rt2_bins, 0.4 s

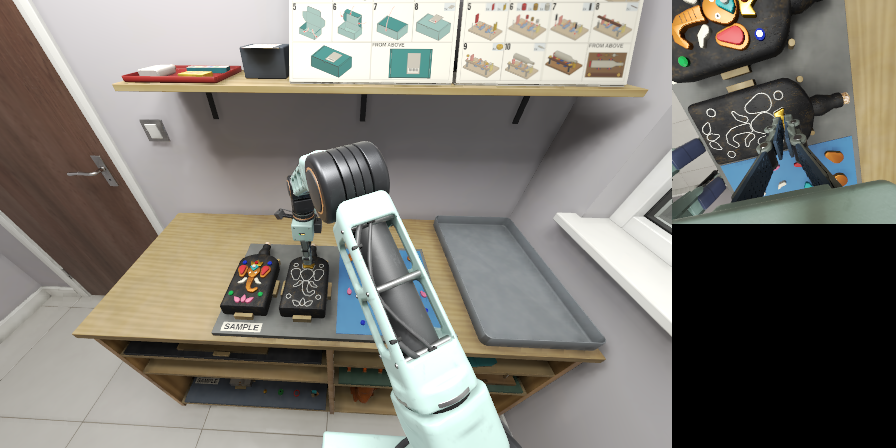R 570 264 109, -1 1 -100, 100 0 -1, 5. Base. Camera 6 140 733, 77 4 -64, 5 -100 0

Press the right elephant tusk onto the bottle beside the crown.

0 113 78 132 127 127 77 211 128 128 128
